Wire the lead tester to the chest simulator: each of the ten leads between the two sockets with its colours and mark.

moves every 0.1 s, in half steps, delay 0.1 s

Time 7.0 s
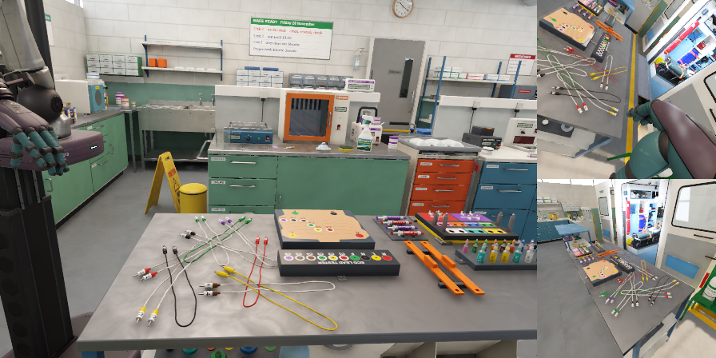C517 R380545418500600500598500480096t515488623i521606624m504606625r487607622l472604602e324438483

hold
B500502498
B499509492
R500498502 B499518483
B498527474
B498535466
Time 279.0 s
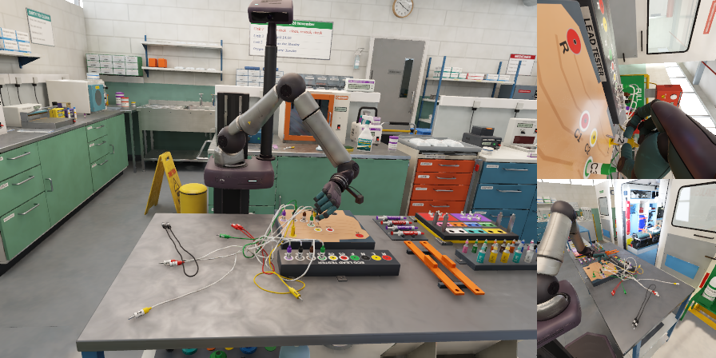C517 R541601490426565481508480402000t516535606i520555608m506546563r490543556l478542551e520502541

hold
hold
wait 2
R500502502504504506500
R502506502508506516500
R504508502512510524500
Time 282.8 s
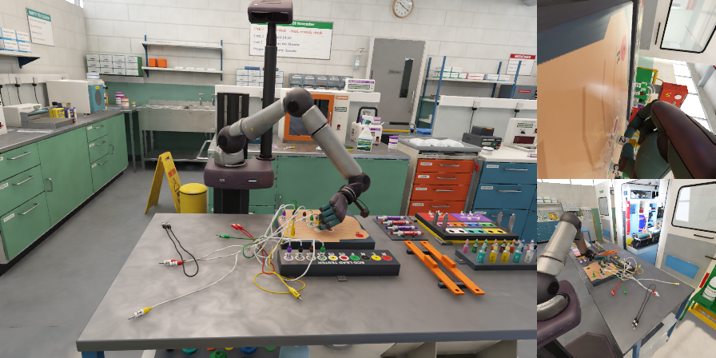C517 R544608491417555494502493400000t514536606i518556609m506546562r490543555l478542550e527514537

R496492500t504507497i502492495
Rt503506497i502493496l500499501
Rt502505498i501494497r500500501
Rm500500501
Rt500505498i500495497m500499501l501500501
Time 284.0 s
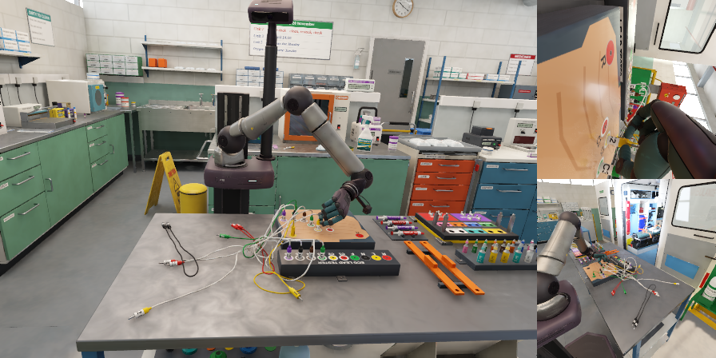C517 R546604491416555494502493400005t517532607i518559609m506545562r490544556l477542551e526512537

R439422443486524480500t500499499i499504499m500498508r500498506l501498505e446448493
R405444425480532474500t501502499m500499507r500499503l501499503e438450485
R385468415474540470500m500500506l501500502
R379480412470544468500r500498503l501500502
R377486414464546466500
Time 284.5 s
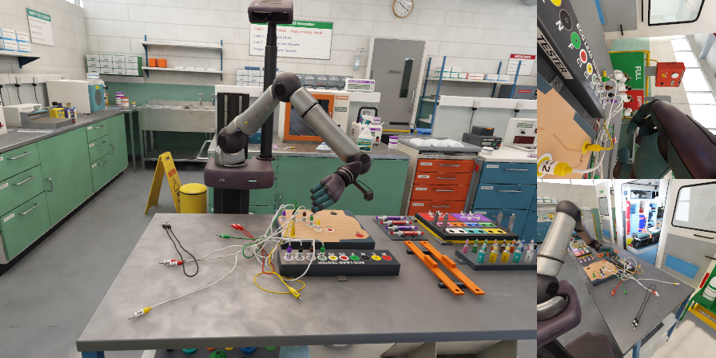C517 R534590478426567502482482403011t517528607i517566608m506543572r490541561l478539556e514501535

R377490414460548467500m500500501r500499503
R379492416458550469500r500500502l500500502
R379496418458552471500
R381496419456552471500r500501501
R381498419456550471500e462510468
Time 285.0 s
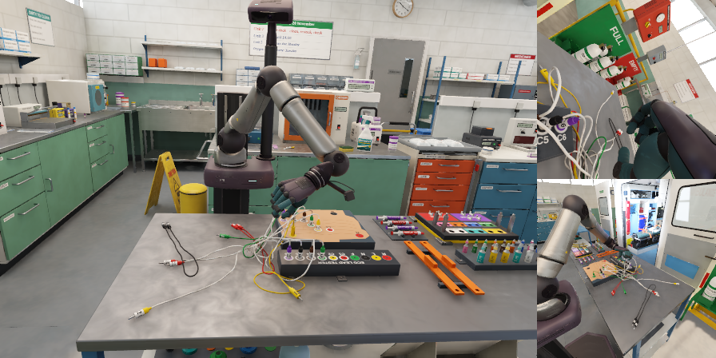C517 R509589457447585504441467426011t518529607i517566608m506543574r490539565l479539559e501498528

R383502419456550471500
R383504419458550471500
R383508421456552471500
R383510423456552471500
R383516423454550473500
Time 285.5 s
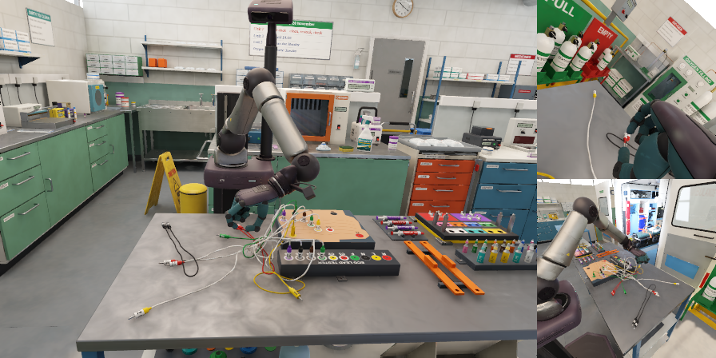C517 R481590436470595489409468473011t518529607i517566608m506543574r490540566l478539559e489502519

R383522423454550475500
R385532423454548477500e461554448
R387540423454546481500
R395552429458542485500
R403562435464536488500
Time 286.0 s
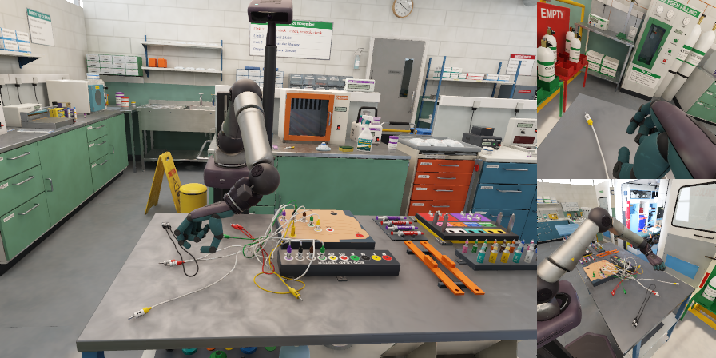C517 R459596418479592468402483515011t518529607i517566608m506543574r490540566l478539559e482510510

R421568447472528492500
R437568459478520494500
R462560474486512496500
R476548486492506498500
R490528496
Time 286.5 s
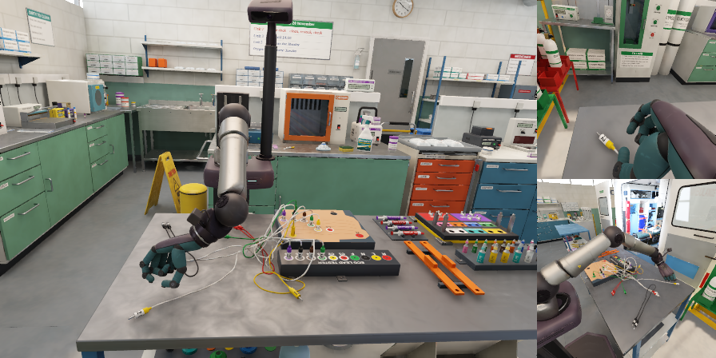C517 R442610405477586454407496538011t518529607i517566608m506543574r490540566l478539559e475528500

hold
R498502502
hold
hold
R488506490500496500500
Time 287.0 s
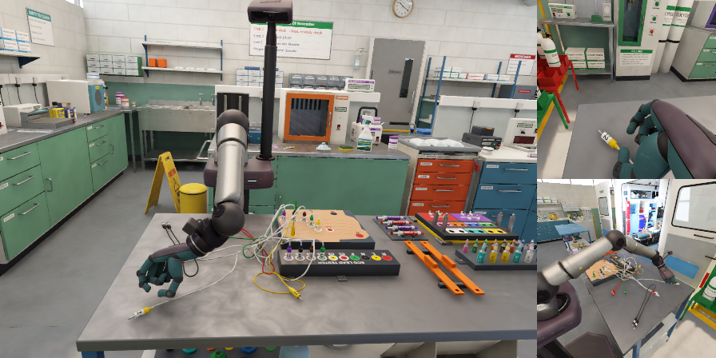C517 R441614404477585453408496538011t518529607i517566608m506543574r490540566l478539559e475531498

R478516478500490500500
R472530470500482500500
R476538474500478500500
R482538482498482500500
R488532492498488500500
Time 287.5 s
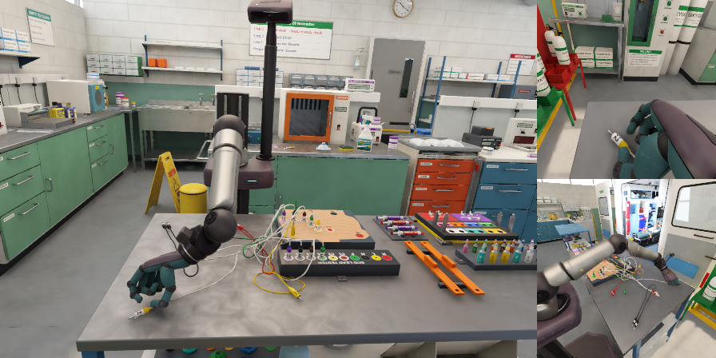C517 R438619399482585451404496528011t518529607i517566608m506543574r490540566l478539559e471536497

R494518498
R498508502
hold
Rt499499501
hold
Rt499504501i501495500
hold
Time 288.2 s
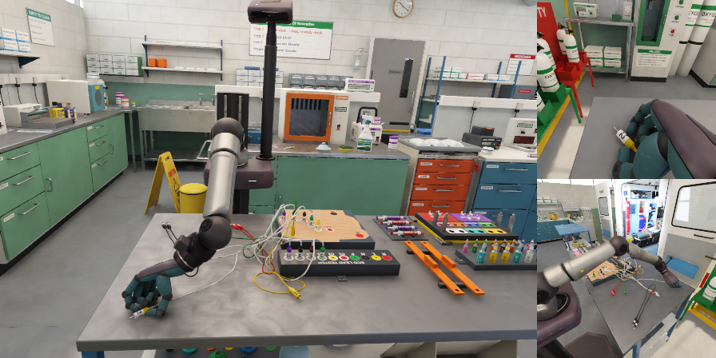C517 R437622397484585449403497525010t518529606i517566608m506543574r490540566l478539559e471537496

Ri500495500
Rt499502500i500495500
Rt499502500i501495500
Rt499501500i500499499
Rt499501499i500498498
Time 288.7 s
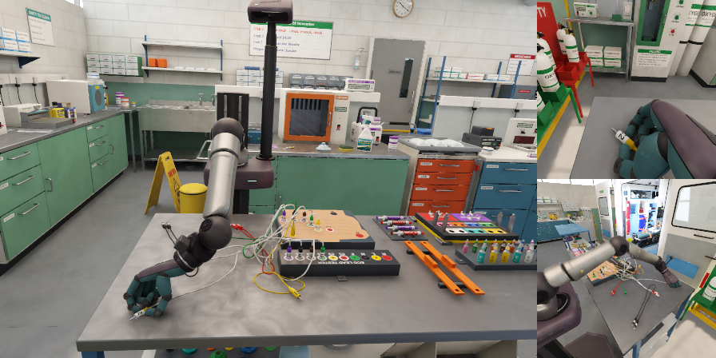C517 R437622397484585449403497525003t519533606i518559608m507543574r490540566l478539559e471537496

Rt500504497i501495496m500500497r500500497l500500498
Rt500507497i502492496l501500497
Rm500500497r500500497
Rt500507498i501492497m500500497r500500497l501501498
Ri501492496m500500497r500500497l501500498
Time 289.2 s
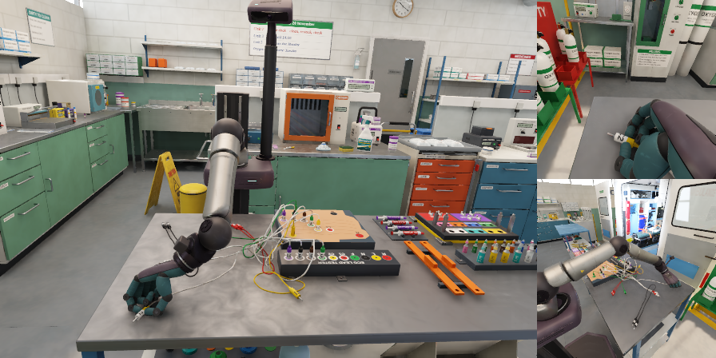C517 R437623397484585449403496525000t519535604i519557607m507544571r490540563l479539557e471537496

Rt500507498i501491496m500500497l500500498
Rt500508497m500500497r500500497l500500498
Rm500500497l500500498
hold
Rm500500497r500501498l500501498
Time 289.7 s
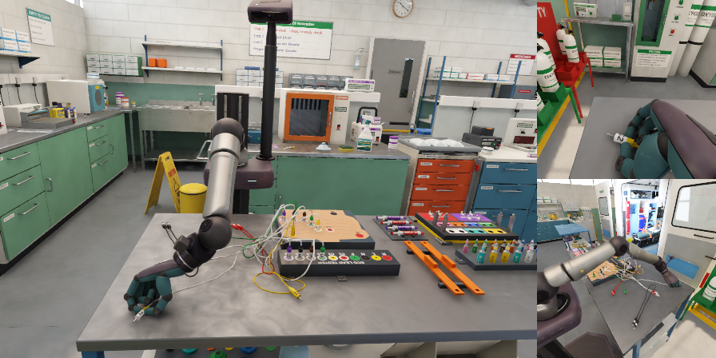C517 R437622397484585449403496525000t518535605i519556608m507544566r490540559l479540553e471537496

hold
hold
Rm500501499r499501499l500501499
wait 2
Rr500502499
Rt501509496i502490494e508510498
R500496504t501513494i503486492
R500488504t501514493i503486491
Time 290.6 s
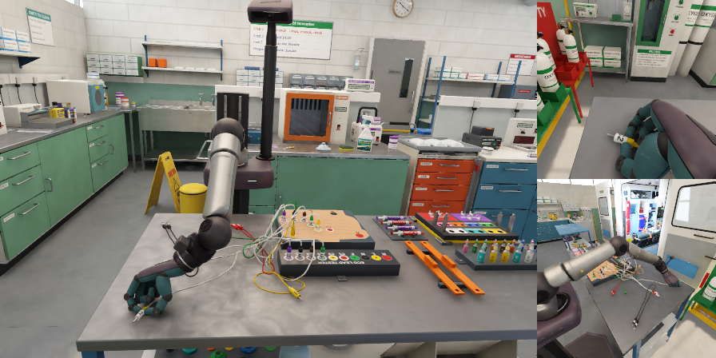C517 R437622397484585449403496525000t518535605i519556608m507545563r490543556l478542551e471537496

R506470510t501515493i503485491
R514452518500498500500t501511495i502488493
R532440534500494504500t501506497i501492496m500501499
R549438547500486506500
R563442559502478510500i499493496
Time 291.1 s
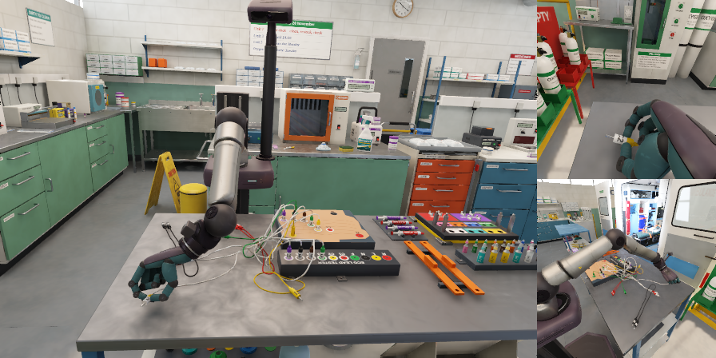C517 R442613402484584449402494521000t517535606i519556608m507545562r490543556l478542551e475525501

R571446567502472514500t502509496i502492495
R575452571500468516500t502510495i502490494m500500501e565418559
R579454575498462518500t502512494i502489493
R581456577498456520500t502513493i502487492
R585458579496450520500t502515492i502486491
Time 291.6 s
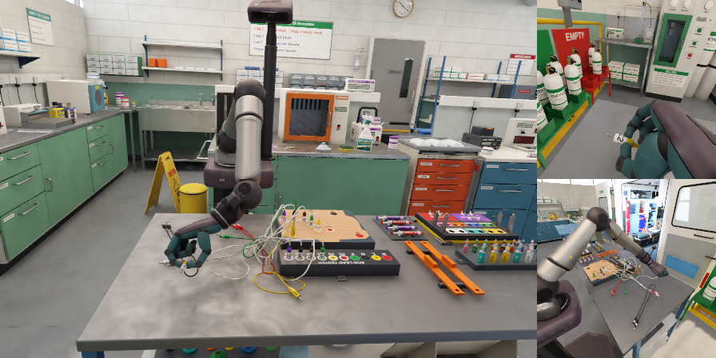C517 R457602416487583445401483498001t518535606i520556608m507546563r490543556l478542551e486508512

R585460579494448520500i501485490
R583462579494446516500
R579466575494444512500t503514492i502487491
R575470569494446508500i503486491
R577474563494446506500i503487492
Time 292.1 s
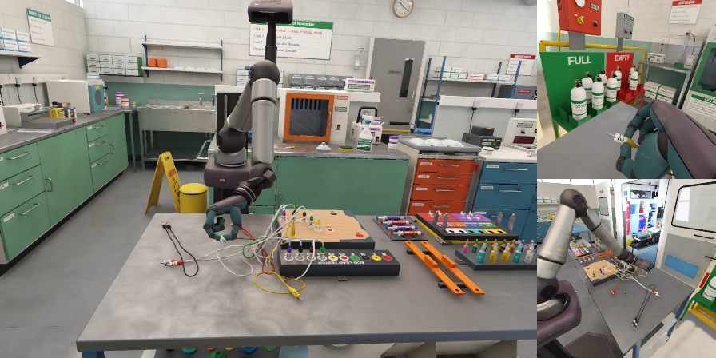C517 R476594434501579438413470460000t518535606i519555608m507546563r490543556l478542551e497494530

R579476555496446502500t502509496i502491495m500500499
R587482545498444498500t501507497i501493496
R594488533500442494500
R604496521504440492500t502509495i502491494
R608502511508440490500t502511494i502490493
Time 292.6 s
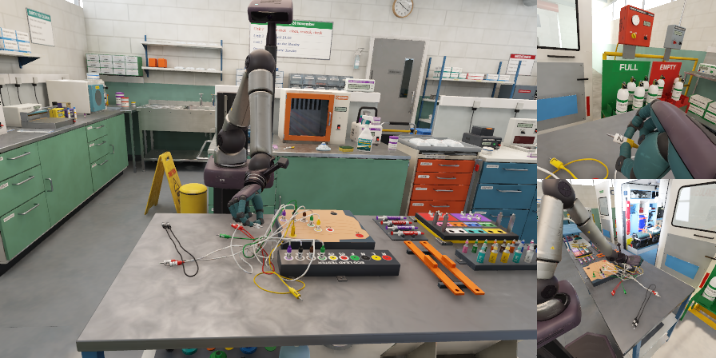C517 R497590444527577443438469428000t518535606i519555608m507546562r490543556l478542551e492485540

R612506505514440488500t502512493i502488492m500500501
R618506501516440488500t502514493i503487492
R626506498520440488500t502515492i503486491
R634508496522442488500i501485490
R638510496524446492500i503486491
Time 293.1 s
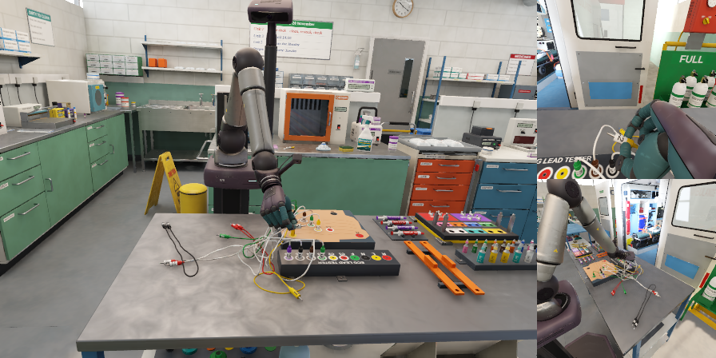C517 R528592447556579476479485403000t518535606i519555608m507546563r490543556l478542551e480485534

R638508496522452494500
R626508498518462496500
R610508499514474496500
R586508499510484498500
R564508501t503514492i503487492
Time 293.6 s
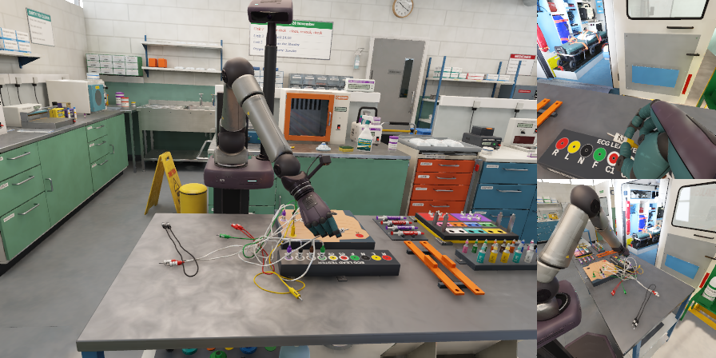C517 R554594449561579502505498400000t518535606i519555608m507546563r490543556l478542551e475493523

R530504502500494510500t502509495i502491495m500500499
R502500502498496524500t501507496i501494496
R486492500497494542500
R482492502497494556500t501508496i501493495
R482490502495492566500t502509496i502491495
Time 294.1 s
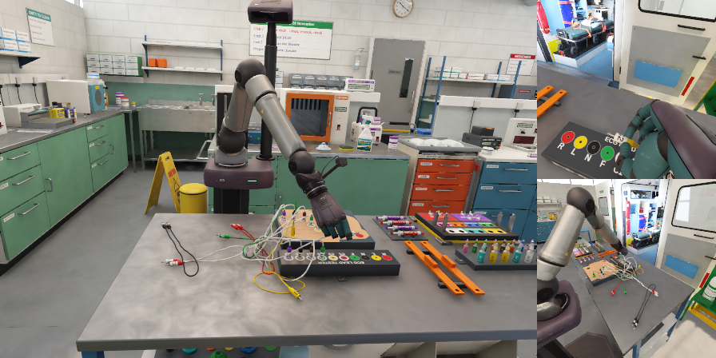C517 R558595449546588505510500400000t518535606i519556608m507546562r490543556l478542551e485493525

R482492502493492572500t502511495i502490494m500500501
R484494502491492576500t502512494i503488493
R486498502489490576500t502514493i503487492e599532543
R486502502487490576500t502515492i503486491e590542533
R486504502487492576500
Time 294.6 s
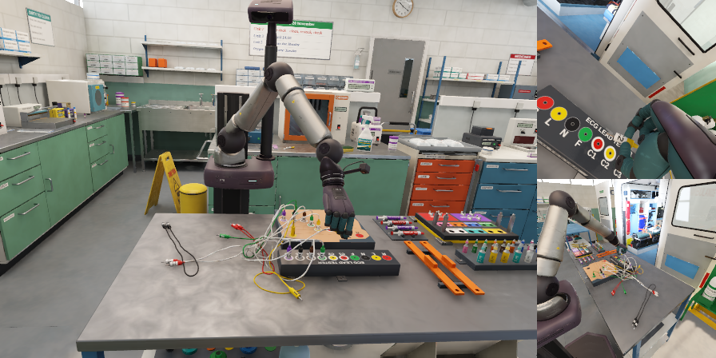C517 R553595449493600499517500401000t518536606i519556608m507545563r490543556l478542551e509494540

R486508504487492576500
R488514504487492572500
R488518504487492564500
R490522504489492556500
R492522504491494544500t502513492
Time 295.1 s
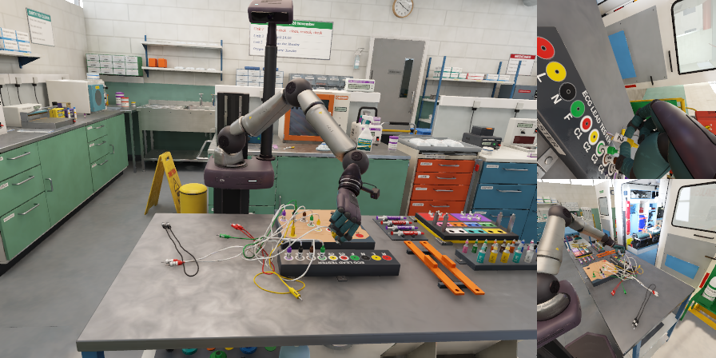C517 R548597448443581487523500403000t518536606i519556608m507546563r490543556l478542551e527506546

R496520504492496532500t501509495i501491494m500500499
R496514504494498518500t501506497i501493496
R498506504
hold
hold
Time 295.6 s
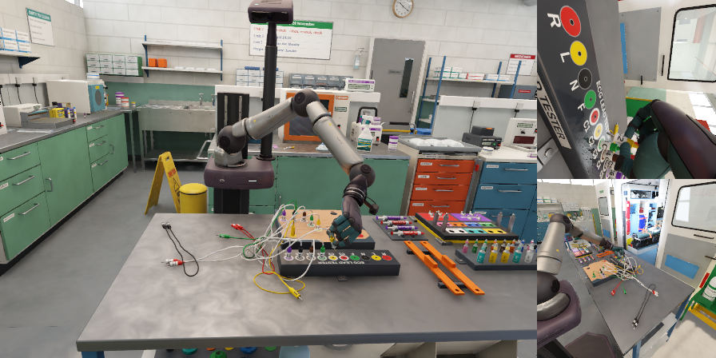C517 R547600449429568481525500403000t518535606i519556608m507546562r490543556l478542551e534515548

R500502500500500508500
R500506498500500518500
R502508498500500528500
R502508498498500530500
R502508500498500528500
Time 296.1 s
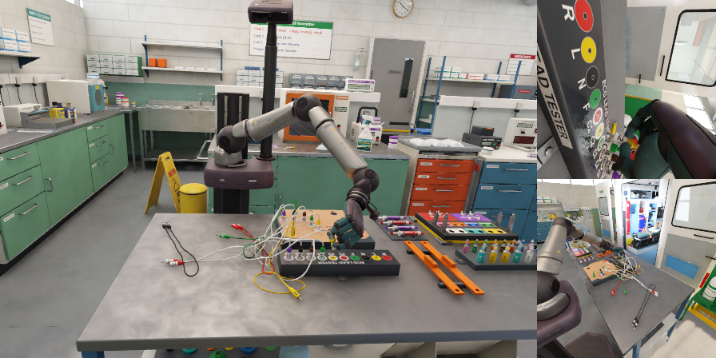C517 R547601448421559481525503403000t518535606i519556608m507546562r490543556l478542551e536519547

R500508500498500524500
R500508500
R500508500
R498508502
R498508502
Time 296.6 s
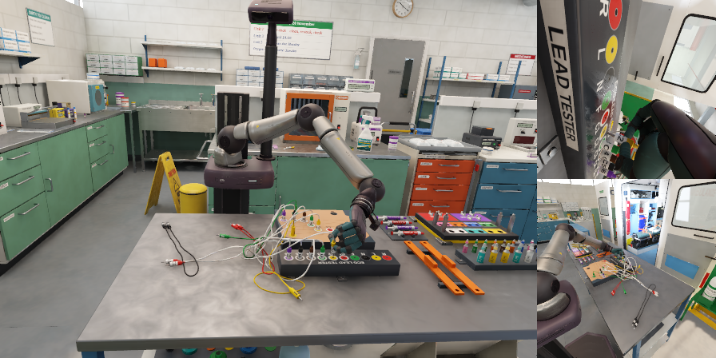C517 R547603447414548481525505403000t518535606i519556608m507546562r490543556l478542551e539527546

R498508502
R498506502
R498504502
hold
hold
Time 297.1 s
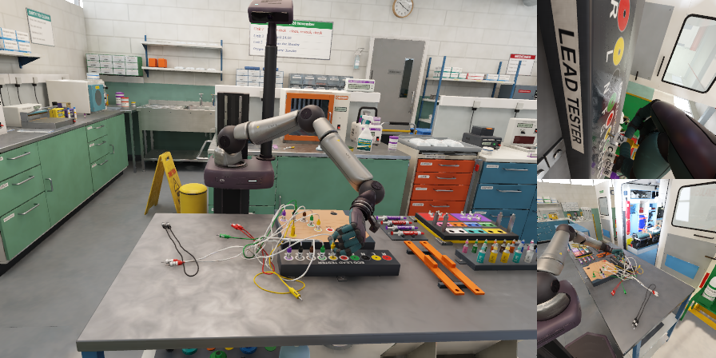C517 R547605447414548481525505403000t518535606i519556608m507546562r490543556l478542551e540528546

hold
R500500504t502510495i502490495m500500501
R504500504t501511494i502489494
R504502506t502512494
R500504504
R498508504t503513493i503487492
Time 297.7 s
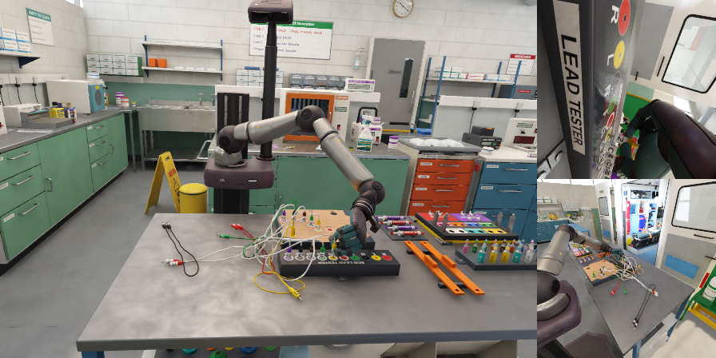C517 R548605448414548481525505403000t518535606i518556609m507546563r490543556l478542551e540529546

R496510504t502516491i503485490
R496514506502500496500t503518489i504483488
R496514506502500494500t503520487i504481486
R496516506504500490500t504522485i505479484
R496520506504500490500t504524484i506477482
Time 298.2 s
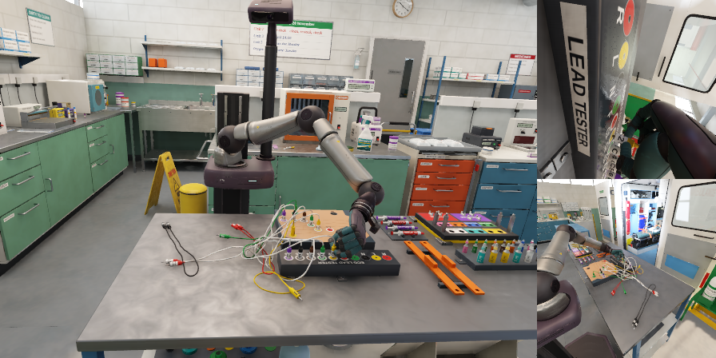C517 R548607448416550481525505403000t517536606i518556609m507546563r490543556l478542551e540529546

R498522506
R498524506502500496500
R496518506
hold
hold
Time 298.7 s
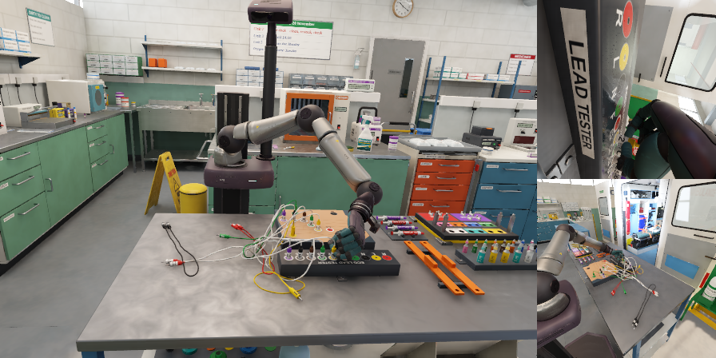C517 R548608448418554481525504403000t516536606i518556609m507546563r490543556l478542551e540528546

R498510502t504522486i505478483
R498502500t503518489i504481486m500500499l500500499
R498498500t503513492i503485490r500500499
R498494500t502509495i502489493
R498492500t502507496i502491494
Rt501506497i501493496
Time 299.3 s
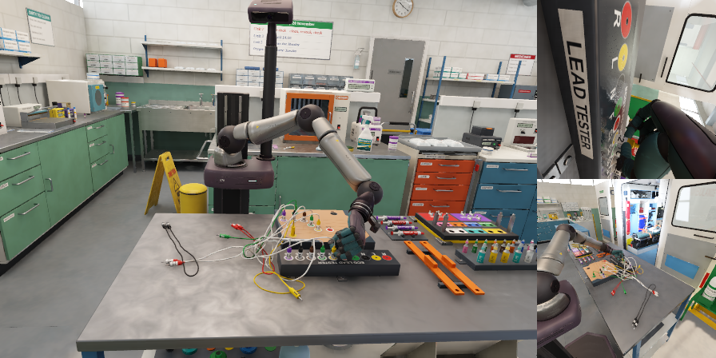C517 R548608448418554481525505403000t517535606i518556609m507546562r490543555l478542550e539528545

Rt500505498i501495497
Rt500504499i501496498m500499501r500500501l501500501
R496496502m500499502r500500502l501500502
Rt500503498i501497498l500500501
R498494502t500501499i500499499m500501500r500500499
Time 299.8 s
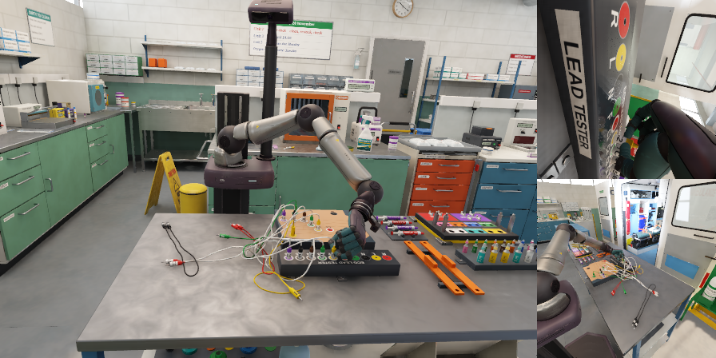C517 R548608448418554482525505403001t518535607i519556609m507545563r490543556l478542551e539527546

R502488504t500499500i500501500m500501498l500500499
R514470506t500497501i499503500l500500499
R524450508502498498500t500495501i499505500m500500499
R510430510510490496500t499492501i498509499m500499505r500499502l500500502
R484416510518478492500t499496500i499507499r500498506l501499503
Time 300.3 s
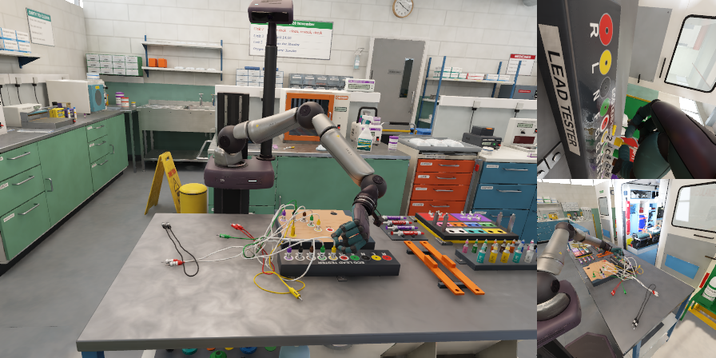C517 R551602448418554481526506404007t518531607i518560609m507545562r490543555l478542550e539525546

R448428511526466490500t499499499m500498508r500498505l501498506
R422448509532458488500m500499507r500499507l501499503
R408472509538454490500l501498503
R408482509542452489500m499500504r500500504l501499503
R418490509540454493500
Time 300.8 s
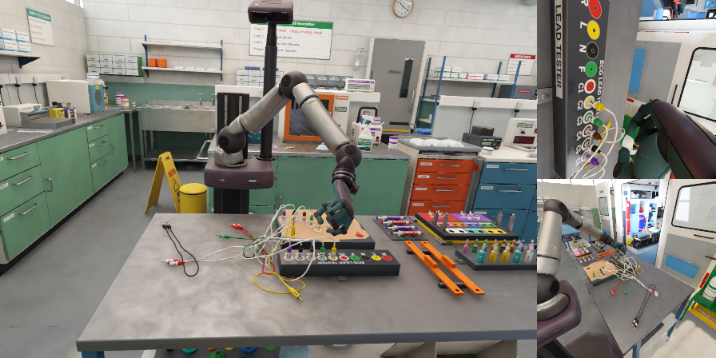C517 R538590449429565473553525419011t517528606i517566608m507543572r490541564l479539556e522500548

R428490507536456496500r500500502l500500502
R436492505532460500500
R440494505530462500500l500500501
R442496505530464502500
R442496505528464504500
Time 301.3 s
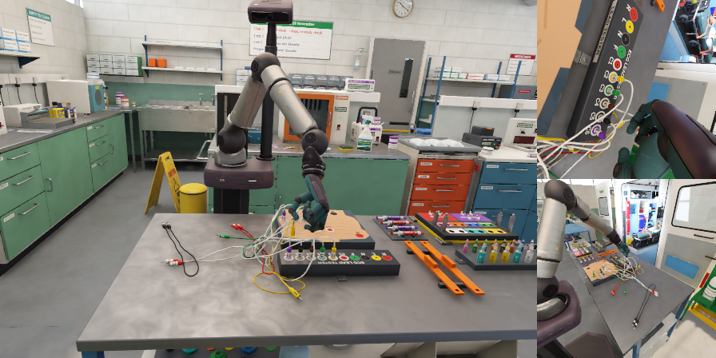C517 R524589450439573470575542449011t517528606i517566608m506543574r490541566l479539559e497487540

R440496505528462506500
R436498505528460506500
R432498505530456506500
R430498505530454506500
R426500505530452506500
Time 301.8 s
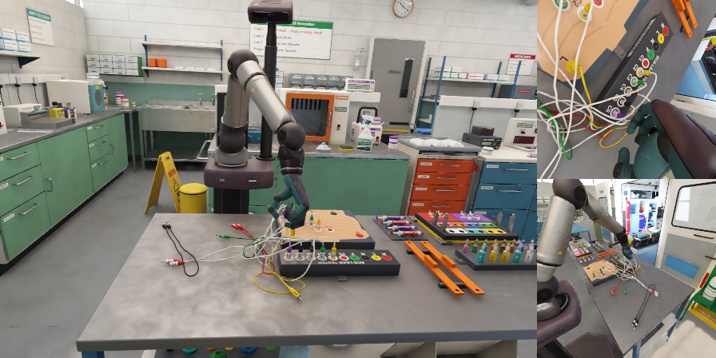C517 R510588450444577469583554485011t517528606i517566608m506543574r490541566l479539559e479486533

R422502505532450506500
R416502505534446506500
R414502505536442504500
R410504505538440502500
R406508505542438499500
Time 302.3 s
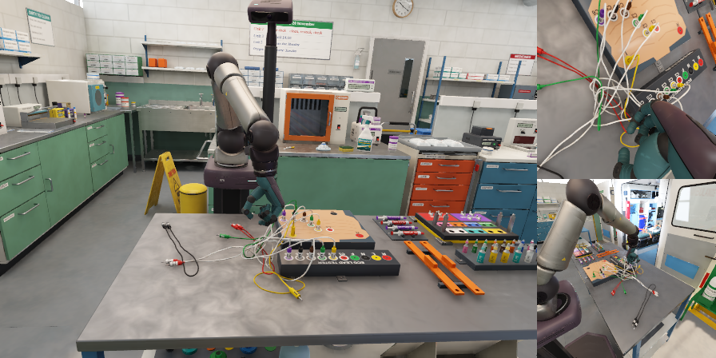C517 R493589450454583468577555533011t517528606i517566608m506543574r490541566l479539559e463490526

R406510503546438501500
R406512503548438503500
R410516503548440507500
R412520503550440509500
R414526501550440515500
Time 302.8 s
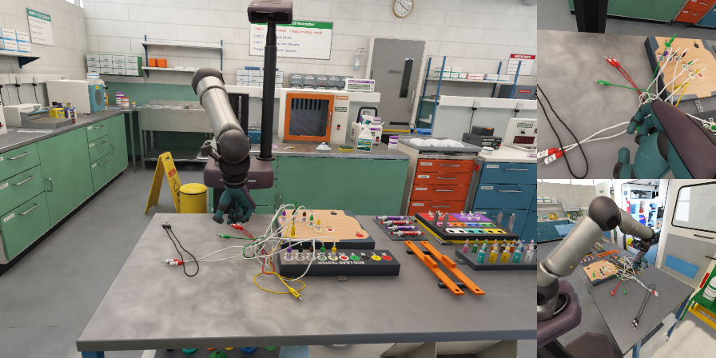C517 R473592451465591480548536580011t517528606i517566608m506543574r490541566l479539559e453501515

R414534501548440519500
R416546503544442523500
R418554505540444527500
R428564505534450528500
R440570503528458524500
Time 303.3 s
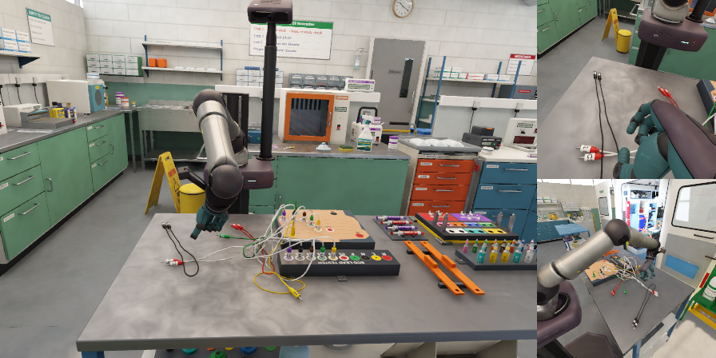C517 R453601451456590495503507600011t517528606i517566608m506543574r490541566l479539559e456517504

R458568503518470518500
R474556502
R486534504502492506500
hold
R498504502
